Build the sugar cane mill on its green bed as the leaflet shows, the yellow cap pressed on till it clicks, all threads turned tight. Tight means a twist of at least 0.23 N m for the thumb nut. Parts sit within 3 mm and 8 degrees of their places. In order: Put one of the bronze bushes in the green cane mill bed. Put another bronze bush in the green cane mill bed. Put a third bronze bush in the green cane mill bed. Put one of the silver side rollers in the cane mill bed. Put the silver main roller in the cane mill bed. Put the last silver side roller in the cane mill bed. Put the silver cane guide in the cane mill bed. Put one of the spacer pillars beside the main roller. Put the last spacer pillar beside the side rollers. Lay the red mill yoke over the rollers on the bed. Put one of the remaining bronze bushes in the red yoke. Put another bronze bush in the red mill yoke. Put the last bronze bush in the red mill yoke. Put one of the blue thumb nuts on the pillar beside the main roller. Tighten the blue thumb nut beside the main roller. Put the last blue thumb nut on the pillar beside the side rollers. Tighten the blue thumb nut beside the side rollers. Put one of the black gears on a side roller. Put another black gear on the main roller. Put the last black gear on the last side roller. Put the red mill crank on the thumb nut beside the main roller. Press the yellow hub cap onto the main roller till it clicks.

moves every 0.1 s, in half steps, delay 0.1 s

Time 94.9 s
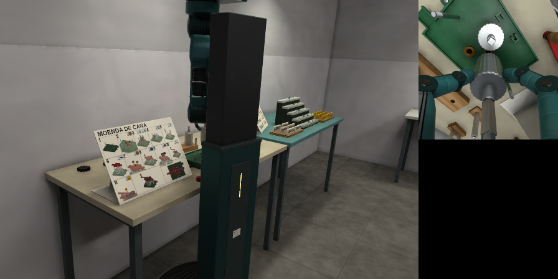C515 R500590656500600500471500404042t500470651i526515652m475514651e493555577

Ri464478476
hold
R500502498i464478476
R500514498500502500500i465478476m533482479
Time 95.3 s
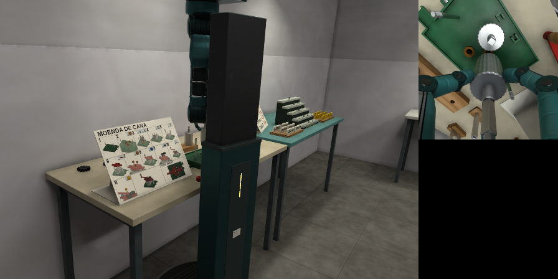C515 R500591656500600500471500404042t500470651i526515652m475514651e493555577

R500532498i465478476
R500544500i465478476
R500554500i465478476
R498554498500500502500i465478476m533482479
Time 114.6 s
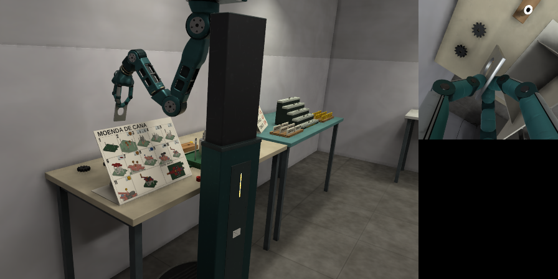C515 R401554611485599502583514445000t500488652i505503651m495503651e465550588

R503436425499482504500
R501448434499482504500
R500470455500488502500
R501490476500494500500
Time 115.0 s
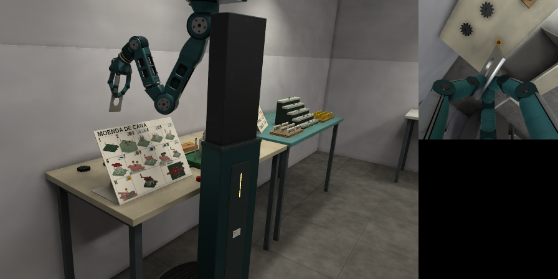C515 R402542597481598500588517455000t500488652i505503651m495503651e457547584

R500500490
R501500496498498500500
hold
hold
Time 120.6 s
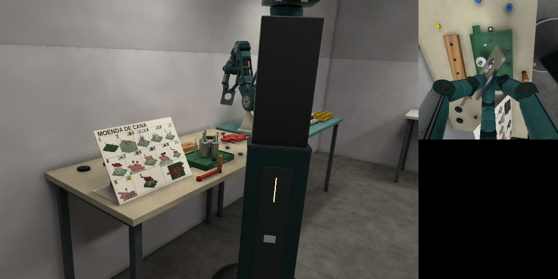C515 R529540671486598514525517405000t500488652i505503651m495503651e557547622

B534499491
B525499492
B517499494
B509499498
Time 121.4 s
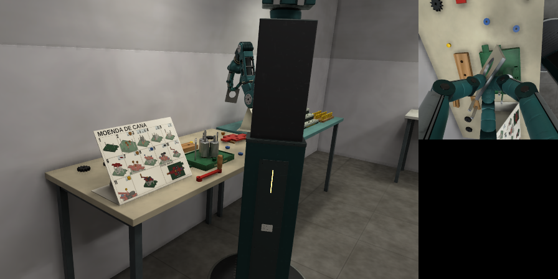C515 R535540689487598515521517404000t500488652i505503651m495503651e561547640

hold
hold
hold
hold
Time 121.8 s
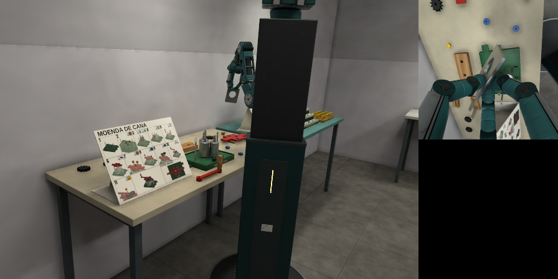C515 R535540689487598515521517404000t500488652i505503651m495503651e561547640

B500500500
R498504494500498500500
R494512490499496498500
R490524479497492497500
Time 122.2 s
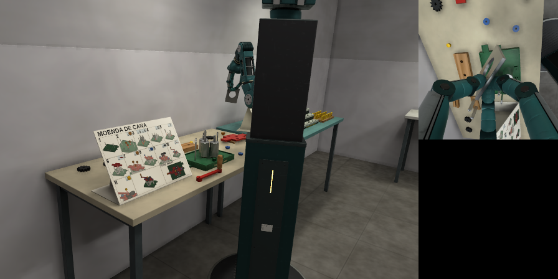C515 R535541689487598515522517404000t500488652i505503651m495503651e561547640

R484536469497486497500
R480550454496480495500
R475560440495476494500
R475568430496474493500
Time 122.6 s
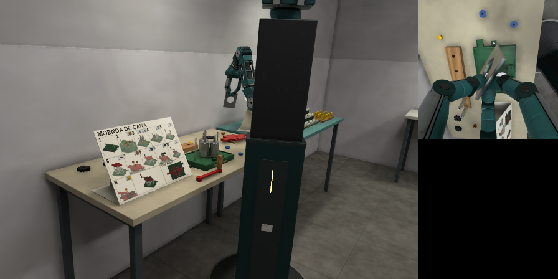C515 R532548682488599511531514406000t500488652i505503651m495503651e564550631

R475574427496472493500
R476576426495470494500
R476578426495468494500
R476580428495468494500
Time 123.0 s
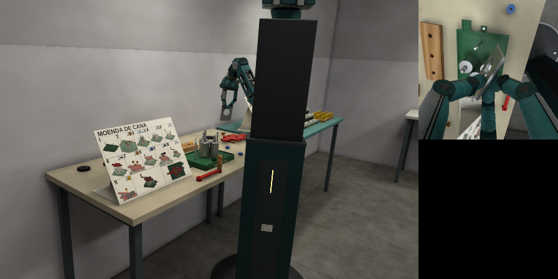C515 R526564667493600506551509414000t500488652i505503651m495503651e574554616

R474584433495470494500
R472588439495470494500
R473588447496472495500
R478584458497476497500
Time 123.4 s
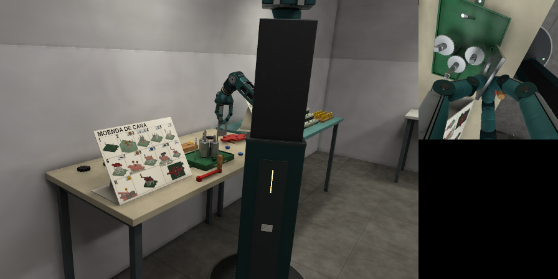C515 R521582652498600502569503428000t500488652i505503651m495503651e584555606

R483574470497482497500
R489556483499488498500
R495536494
R499516498
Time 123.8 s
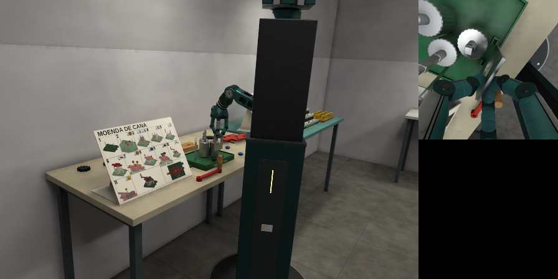C515 R518597645501600500578499438000t500488652i505503651m495503651e588554605

R500504500
hold
hold
R501508502502498499500
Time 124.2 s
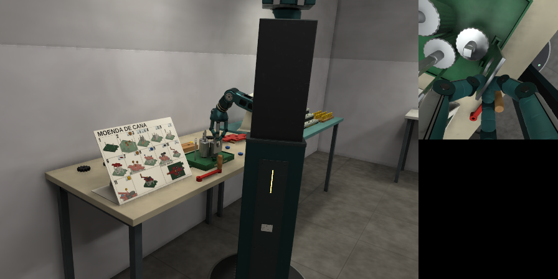C515 R518600645500600500579500439000t500488652i505503651m495503651e589554604

R503518500504498499500
R503530500504498499500
R503536500
R503526500
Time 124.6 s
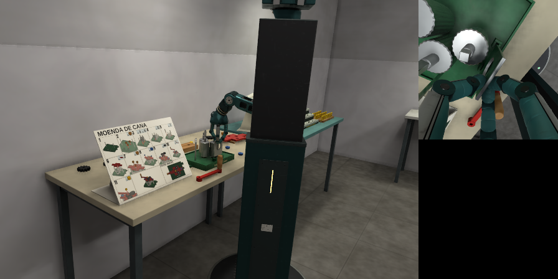C515 R518605645501600502580501440000t500488652i505503651m495503651e590554604

hold
hold
hold
R500506500
R500514500
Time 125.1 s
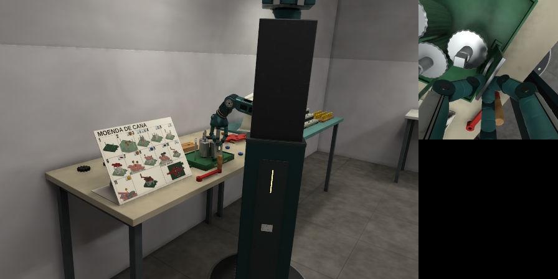C515 R518608645501600502580501440000t500488652i505503651m495503651e591554604

R500516500
R500510500
R500504500
hold
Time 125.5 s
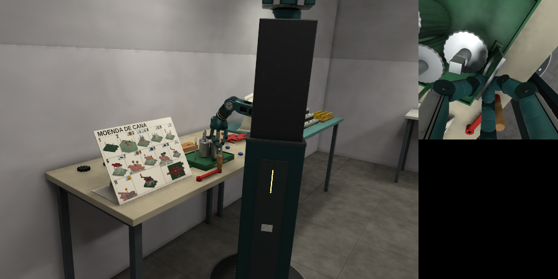C515 R518611645501600502580501440000t500488652i505503651m495503651e591554604

hold
Rt500517491i481489486m519489486
R500498500t500499500i499500500m501500500
Ri501500500m499500500
R500498500t500499500i501501500m499501500
Rt500499499i501501499m499501499
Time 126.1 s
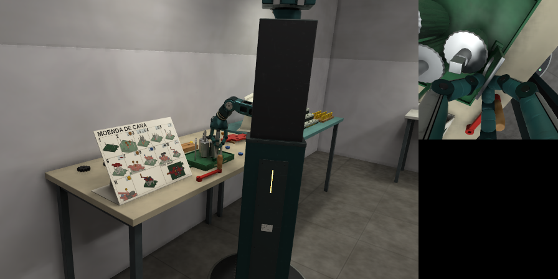C515 R518611645501600502580501440004t500485653i507504652m493504652e591554604

R500496500t500499499i502501499m498501499
R500486500t500497499i502501499m498501499
R500470500i502501500m498501500
R500448503500502500500t500499500i504502501m497502501
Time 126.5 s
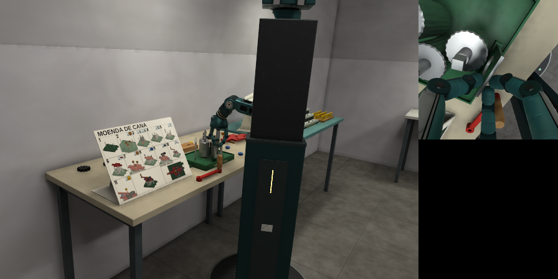C515 R518608645501600502580501440009t500482652i509505651m491505651e591554604

R498430510500506500500t500502500i504502501m496502501
R496420527497512500500
R496422548497520500500i502501501
R494442573497526500500
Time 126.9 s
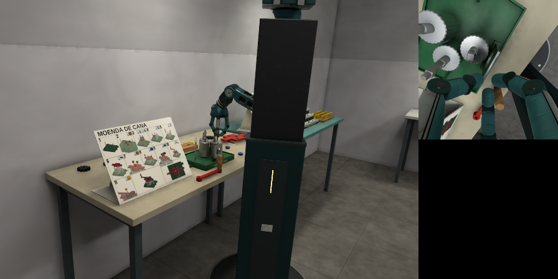C515 R518593649500600501576501435014t500484652i513507652m487507652e587555605

R492468593500528500500m499501500
R493494600502528499500m499501501
R494508602502526499500
R494516602502522499500
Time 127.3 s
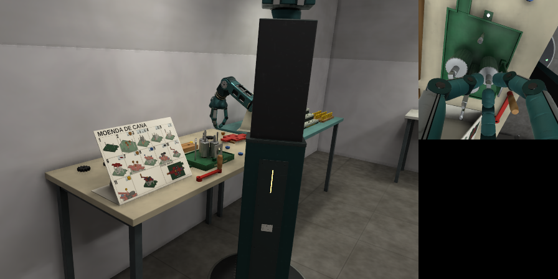C515 R516588668500600500561500421015t500484652i514508653m486508652e575555613

R493518603502522499500
R493520603500520500500
R491522601500520500500
R491522601501518502500
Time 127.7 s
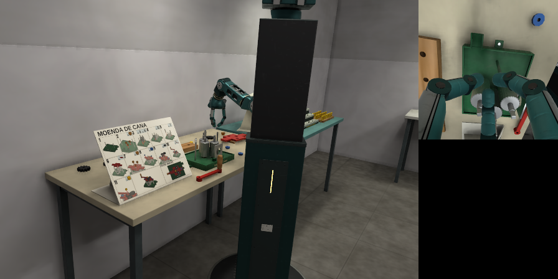C515 R515591688501600500549499413015t500484652i514508653m486508653e566552625

R493522600501516502500
R494524592501514502500
R492524580503514500500
R494524555
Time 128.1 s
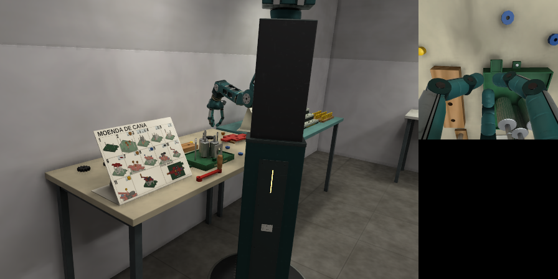C515 R513597711500600499537499407015t500484652i514508653m486508653e558546640

R497522531501504502500
R499514511501502502500
hold
R499500498
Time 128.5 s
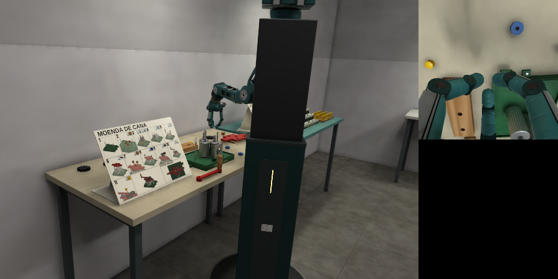C515 R512600717500600499534499406015t500484652i514508653m486508653e555542646

hold
hold
hold
B501500503
B502500510
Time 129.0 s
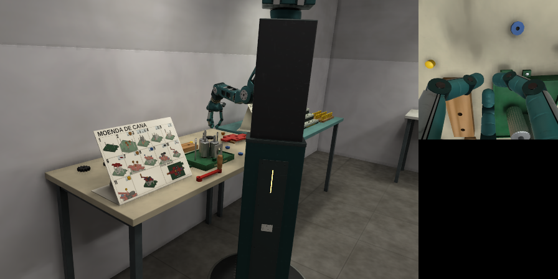C515 R512601717500600500534500406015t500484652i514508653m486508653e555542646

B505500521
R497500500 B508500533
B510500544
B512501554
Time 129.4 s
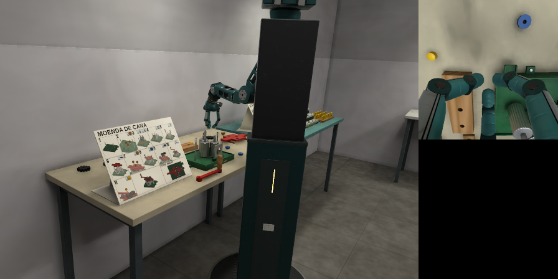C515 R506600715500600500539500408015t500484652i514508653m486508653e553542647

B514501561
R499500498 B516501568
R499500498 B517501574
B518501578
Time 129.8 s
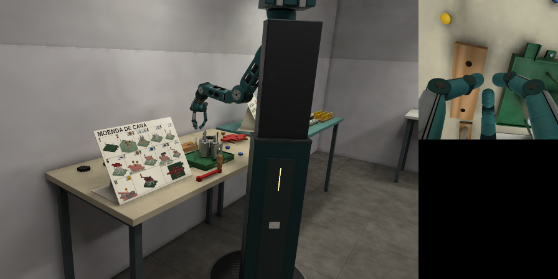C515 R488600708500600500552500415015t500484652i514508653m486508653e543542647

B519501581
B520502582
B519502582
B518501579
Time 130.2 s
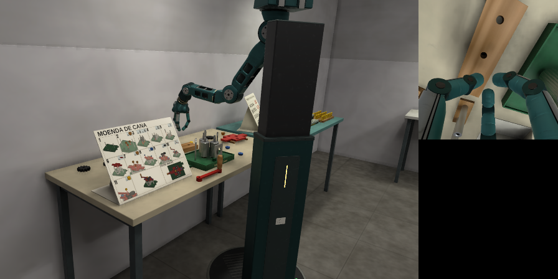C515 R461600689500600500572500431015t500484652i514508653m486508653e531542645

B517501574
B517501570
B515501563
B513501554
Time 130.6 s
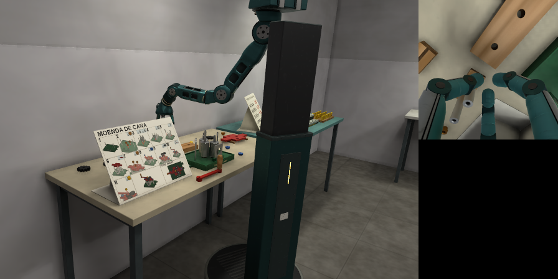C515 R442600669500600500586500449015t500484652i514508653m486508653e520542641

B510501544
B508501534
R502498500 B506500522
R502498502 B503500511
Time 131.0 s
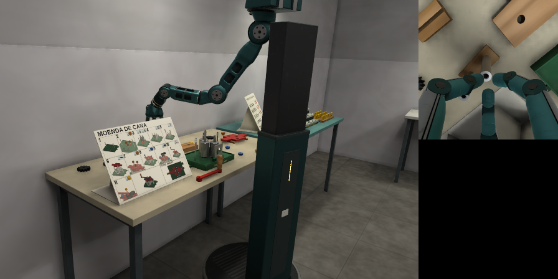C515 R432601654500600500592500461015t500484652i514508653m486508653e514542638

R501500504
R502500502
hold
hold
